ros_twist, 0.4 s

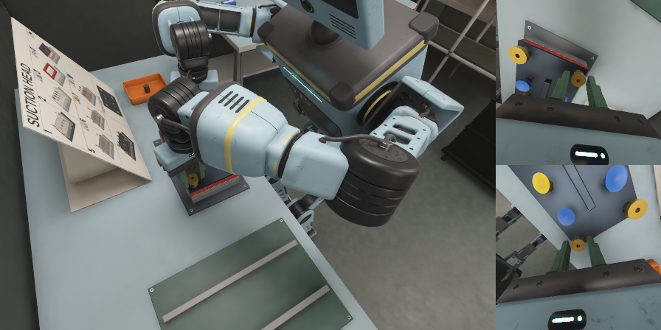R 441 -96 89, 0 -1 -100, 93 -36 0, 32. L 540 95 89, -1 1 -100, 98 20 -1, 32. Base. Camera 627 440 589, -34 -50 -79, -86 50 6

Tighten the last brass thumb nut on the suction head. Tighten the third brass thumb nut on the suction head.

right_twist: {linear: {x: 0.000, y: 0.000, z: 0.000}, angular: {x: 0.00, y: 0.00, z: -0.35}}
right_gripper: {position: 0.019}
left_twist: {linear: {x: 0.000, y: 0.000, z: 0.000}, angular: {x: 0.00, y: 0.00, z: -0.33}}
left_gripper: {position: 0.019}
cmd_vel: {linear: {x: 0.000, y: 0.000}, angular: {z: 0.000}}
